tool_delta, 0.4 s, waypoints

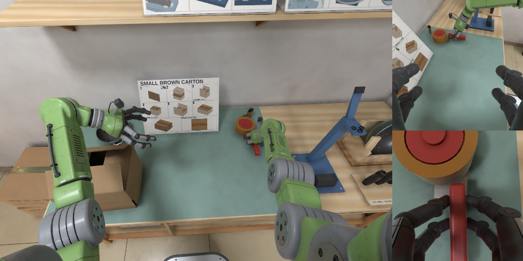R 309 839 589, -2 91 42, 100 0 6, 15, tips 18 -15 146, 18 16 146, -18 16 146, -18 -15 145. L -171 524 419, 79 57 23, 28 0 -96, 104, tips 18 60 146, 18 -60 146, -18 -60 147, -18 60 146. Base. Head -4 52. Camera 1593, 0 79 61, 100 0 0

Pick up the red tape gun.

R506501437501500500486t500533479i500454467m500455468r500544469 L502499502500500500501t500501500i500500500m500499500r500500500 B500499500 E501499
